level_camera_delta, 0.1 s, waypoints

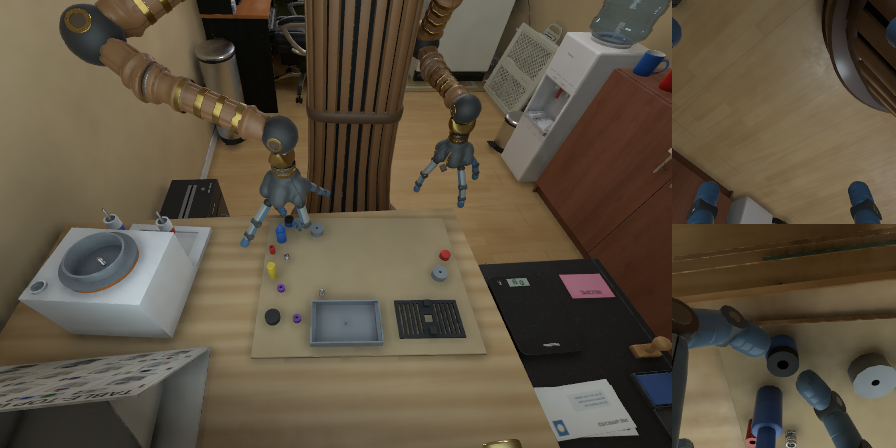R -109 685 595, 0 100 0, 68 0 -73, 36, tips 0 -28 163, 144 0 159, 1 28 163, -146 0 158. L 422 740 841, 11 99 0, -97 10 -22, 195, tips 0 110 179, 110 0 179, 0 -110 179, -110 0 179. Base. Camera 1492, 3 76 65, 100 -4 0

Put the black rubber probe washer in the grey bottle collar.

R500470500500515501501t500500499i502500499m500499499r500500500 L500500500 B500500500
